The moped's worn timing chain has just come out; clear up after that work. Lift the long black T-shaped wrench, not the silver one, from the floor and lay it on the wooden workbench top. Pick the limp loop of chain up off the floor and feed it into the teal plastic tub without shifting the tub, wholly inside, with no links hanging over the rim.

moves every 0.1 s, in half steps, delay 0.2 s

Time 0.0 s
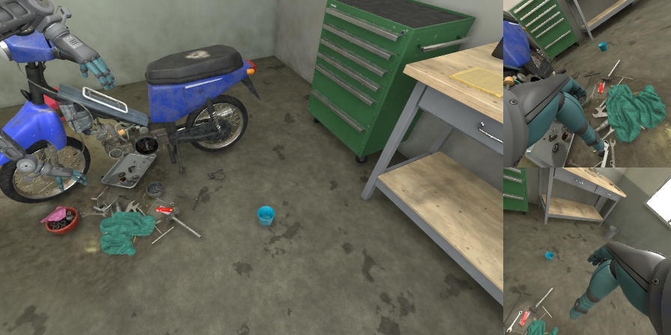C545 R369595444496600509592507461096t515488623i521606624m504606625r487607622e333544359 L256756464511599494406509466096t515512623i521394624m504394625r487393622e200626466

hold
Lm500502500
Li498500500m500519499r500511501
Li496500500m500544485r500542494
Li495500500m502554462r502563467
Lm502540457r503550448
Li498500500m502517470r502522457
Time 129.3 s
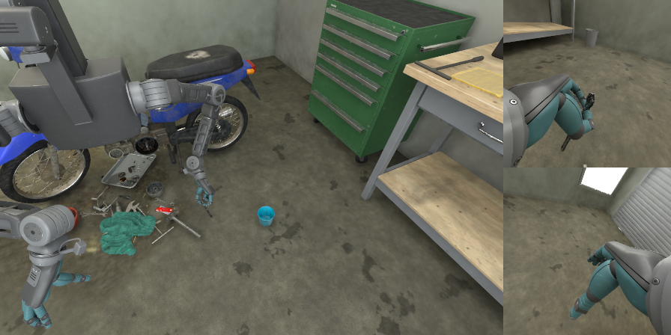C545 R383670300509600503454507411096t515488623i521606624m504606625r487607622e304619345 L437758436472577442408496539000t519465606i519445608m507455563r490457556e455653527

B493565480
B491569478
B490572477
B489573477
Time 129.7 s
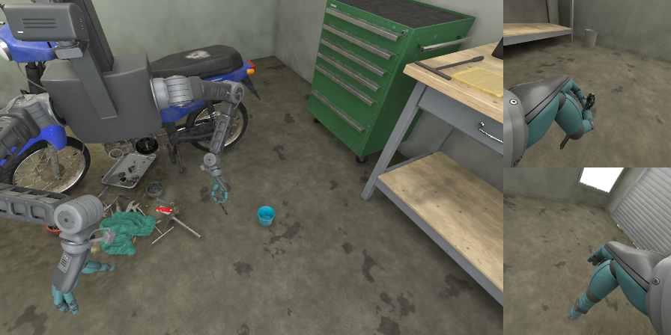C545 R397670309510600503450507414096t515488623i521606624m504606625r487607622e320619358 L458758441470577443410496543000t519465606i519445608m507455563r490457556e482653532

B488572477
B487569478
B487564479
B487558481
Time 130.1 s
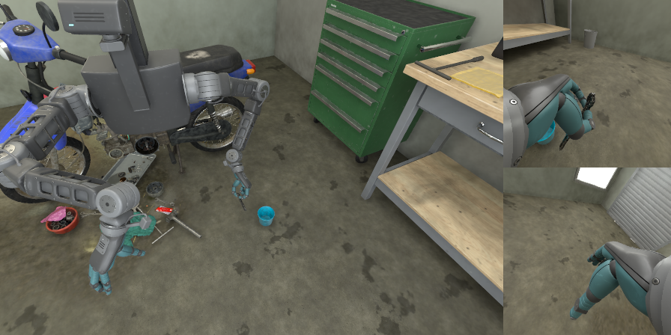C545 R415670320510599502444507417096t515488623i521606624m504606625r487607622e340619374 L484758448466577445413496549000t519465606i519445608m507455563r490457556e512653537

B488550483
L494500498 B489542486
B491532489
B494522493
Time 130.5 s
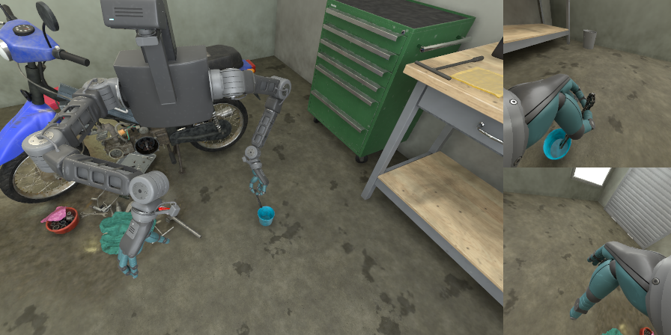C545 R428670329510599502440508420096t515488623i521606624m504606625r487607622e355619386 L504758454463577447416496554000t519465606i519445608m507455563r490457556e534653541

B497511497
hold
hold
hold
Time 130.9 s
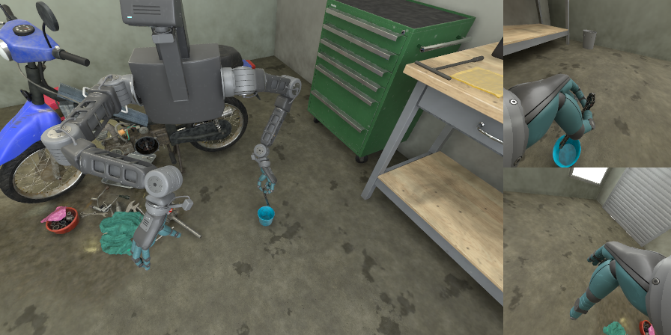C545 R433670333510599502439507421096t515488623i521606624m504606625r487607622e359619390 L511758456462577448417496555000t519465606i519445608m507455563r490457556e541653542

hold
hold
hold
hold
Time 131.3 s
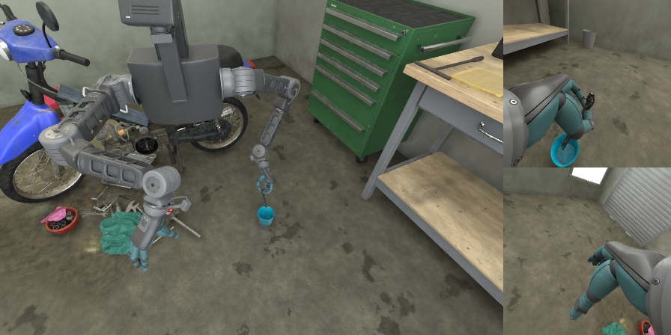C545 R431669332510600502439507421096t515488623i521606624m504606625r487607622e359619390 L509758455462577448417496555000t519465606i519445608m507455563r490457556e540653542

hold
hold
hold
hold
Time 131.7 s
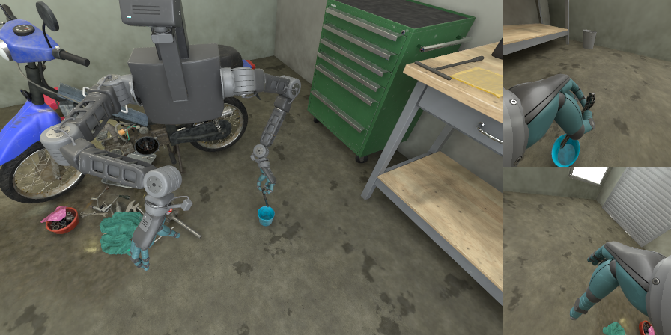C545 R432670332510600502439507421096t515488623i521606624m504606625r487607622e359619390 L509758456462577448417496555000t519465606i519445608m507455563r490457556e540653542

hold
L502504502498500502500
L504510506496498504500
L508516508494498504500
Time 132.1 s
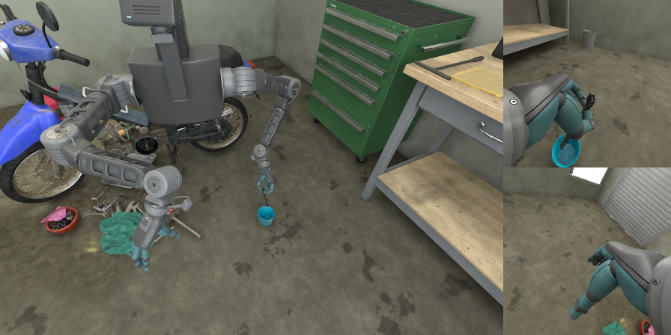C545 R432670332510599502439507421096t515488623i521606624m504606625r487607622e359619390 L510758456462577448417496555000t519465606i519445608m507455563r490457556e540653542

L510516508492498504500
L512518511492498504500
L512518511492496506500
L510518510492496506500
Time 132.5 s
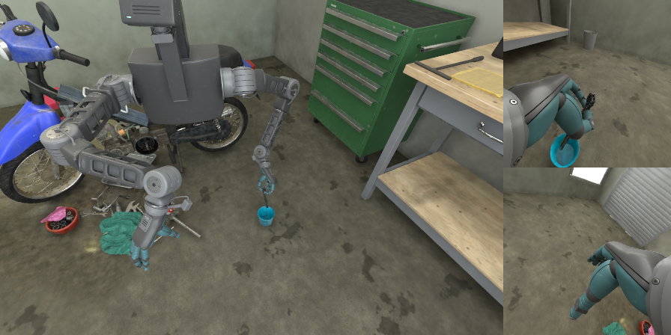C545 R432670333510599502439507421096t515488623i521606624m504606625r487607622e359619390 L511761457461573444416497554000t519465606i519445608m507455563r490457556e539655542

L510518510492498506500
L510524510492498506500
L510530510492496506500
L510540510492492504500
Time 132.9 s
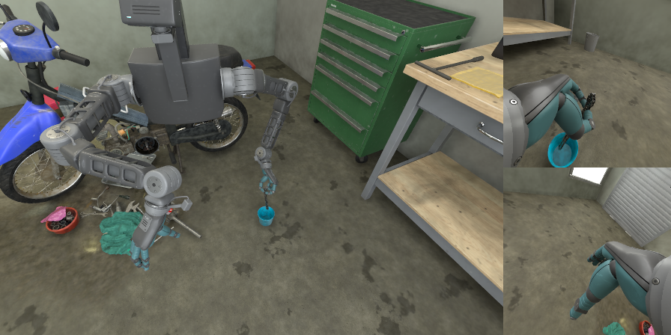C545 R432670332510600502439507421096t515488623i521606624m504606625r487607622e359619390 L513764459459568439415496553000t519465606i519445608m507455563r490457556e537658542

L507550512494490504500
L508558510494488502500
L506562510496488502500
L504564506498488502500
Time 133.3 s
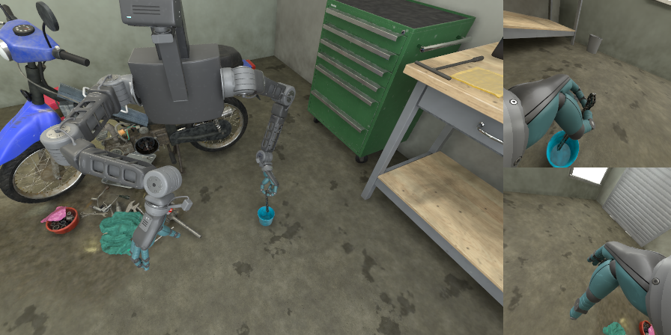C545 R432670332510600502439507421096t515488623i521606624m504606625r487607622e359619390 L515773461461563433412496548000t519465606i519445608m507455563r490457556e532666540

R500500500 L504564506500490500500
L504562504502492500500
L502558504502492500500
L502558504502492500500
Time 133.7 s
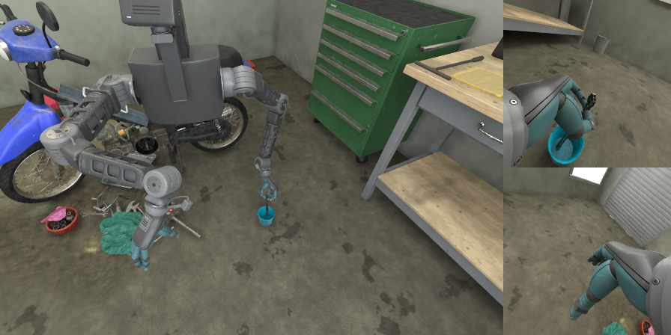C545 R432670333510600502439507421096t515488623i521606624m504606625r487607622e359619390 L516786462466562429409497542000t519465606i519445608m507455563r490457556e524676536

L500558504502494498500
L500554502504494498500
L500552500506494498500
L502550502508494498500
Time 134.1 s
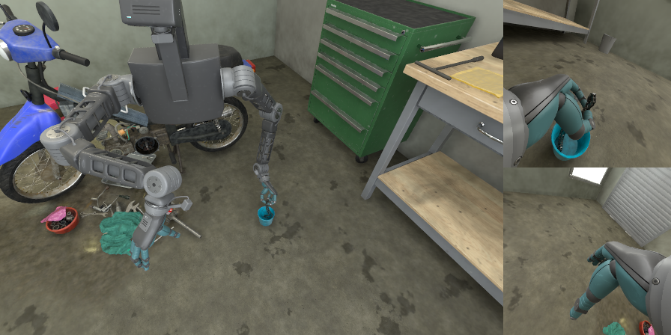C545 R432670333510600502439507421096t515488623i521606624m504606625r487607622e359619390 L516797463469562428407497537000t519465606i519445607m507455563r490457556e517685530

L502548502508496498500
L502542502508496496500
L500536500510496496500
L500532500510496496500
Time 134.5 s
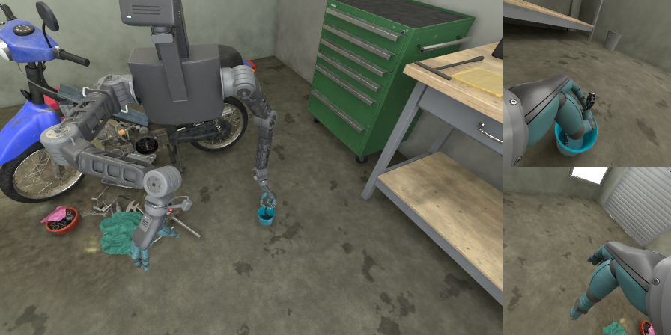C545 R432670333510600502439507421096t515488623i521606624m504606625r487607622e359619390 L517807463472566430406496534000t519465606i519445607m507455563r490457556e511691523

L500528500510498498500
L500526502510498496500
L502524500508498496500
L500522502508498496500
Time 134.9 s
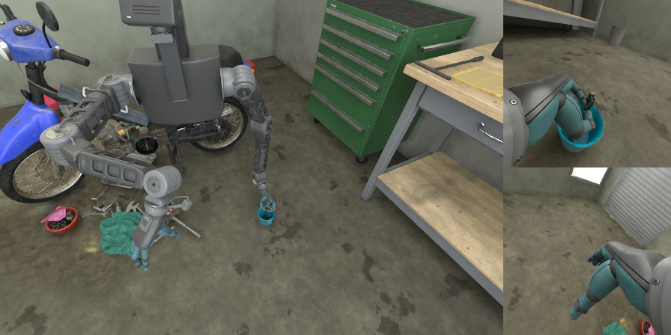C545 R432670332510600502439507421096t515488623i521606624m504606625r487607622e359619390 L517814463475570434405496532000t519465606i519445607m507455563r490457556e507694519

L500518500506498498500
hold
L500504500502500500500
hold
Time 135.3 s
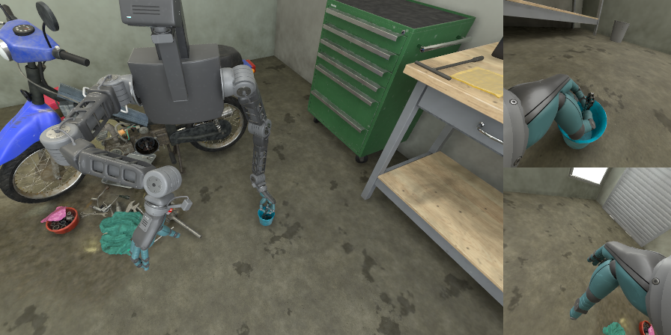C545 R432670332510600502439507421096t515488623i521606624m504606625r487607622e359619390 L517818464477574437405496530000t519465606i519445607m507455563r490457556e505696516

hold
hold
Lt500496499
Lt500498500i500502499
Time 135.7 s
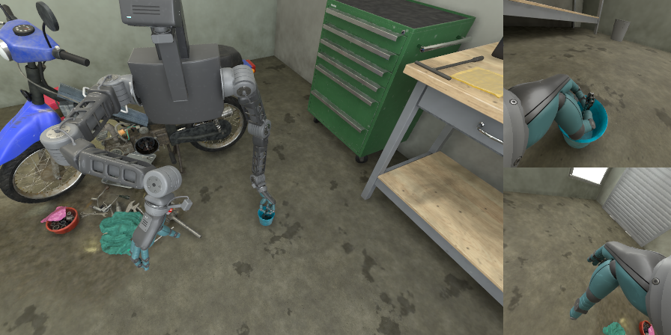C545 R432670333510599502439507421096t515488623i521606624m504606625r487607622e359619390 L517818464477574437405496530000t519465606i519445607m507455563r490457556e505696516

Lt500501500i500499500
Lt501503500i500497500
Lt501505501i500496500
Lt498513501i498484500m500501504r500501504
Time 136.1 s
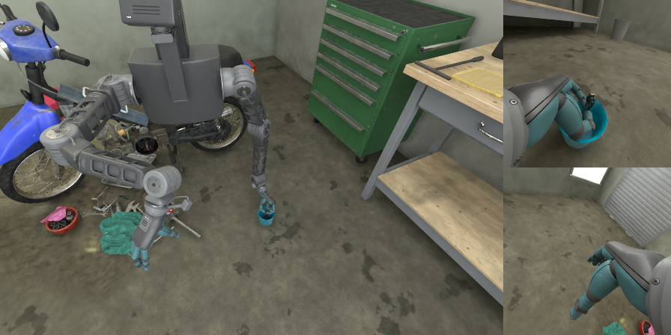C545 R432670332510599502439507421096t515488623i521606624m504606625r487607622e359619390 L517818463477574437405496530002t519466607i519443608m507455563r490457556e505696516

Lt498509499m500501506r500502506
Lt498507499i498490500m500500506r500502507
Lt499502499m500500506r500501505
Lm500500505
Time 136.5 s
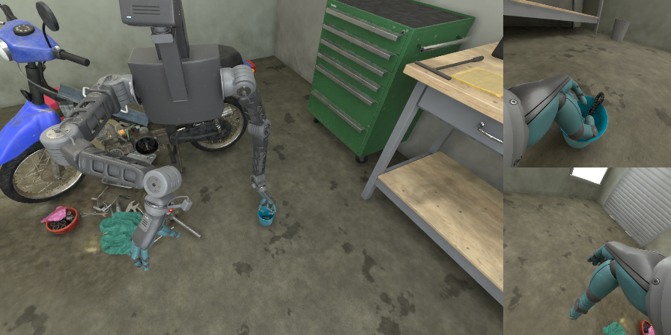C545 R432670332510600502439507421096t515488623i521606624m504606625r487607622e359619390 L517818464477574437405496530020t518477607i518428608m507456567r490459561e505696516

Lm499500504r500500503
Lr500500503
Lr500500503
hold
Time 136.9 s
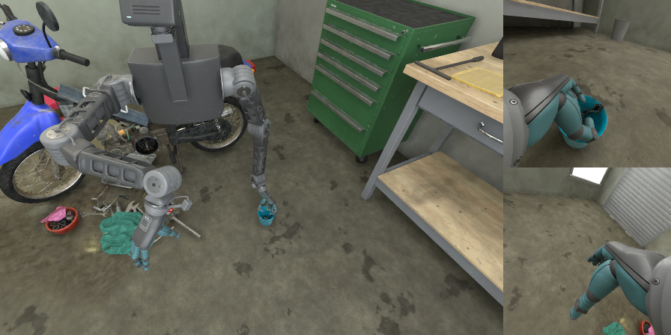C545 R432670333510600502439507421096t515488623i521606624m504606625r487607622e359619390 L517818464477574437405496530022t517479606i517427608m506456573r490460565e505696516

hold
L502496500
L502494500
L502494500r500500499
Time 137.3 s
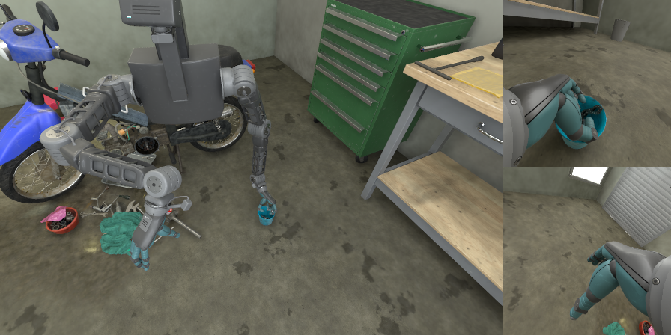C545 R432670333510600502439507421096t515488623i521606624m504606625r487607622e359619390 L517818464477574437405496530022t517479606i517427608m506456574r490460567e505696516

hold
hold
hold
hold
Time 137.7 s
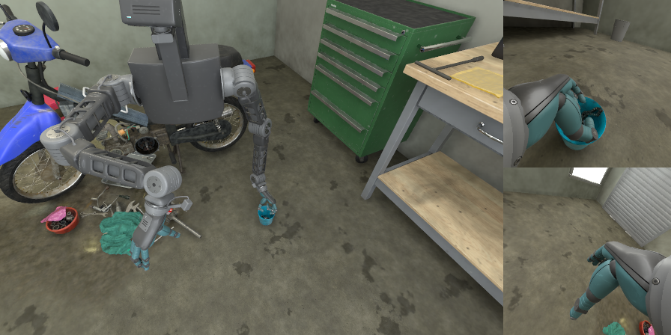C545 R432670333510600502439507421096t515488623i521606624m504606625r487607622e359619390 L517817463477574437405496530022t517479606i517427608m506456574r490460567e506695517

L500486500500504496500t499503501i499497500
L500474500500510492500t499507502i499493501
L500470498501518488500t499506502i499494501
L500474494503522484500
L501480486503528480500e528488507
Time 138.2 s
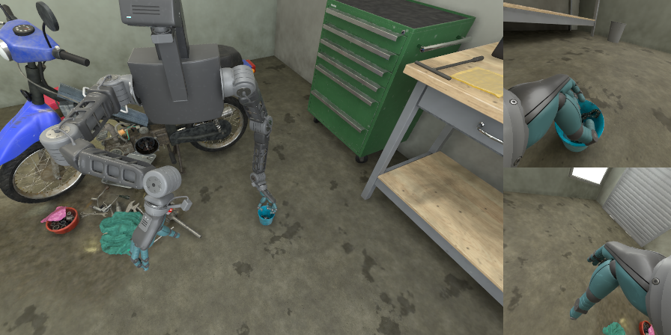C545 R432670333510599502439507421096t515488623i521606624m504606625r487607622e359619390 L517813463476576439407500536031t516484608i516422609m506456574r490460567e508692522

L497488482503530478500
L497492480503532478500
L497492480503532478500
L499492482503532478500
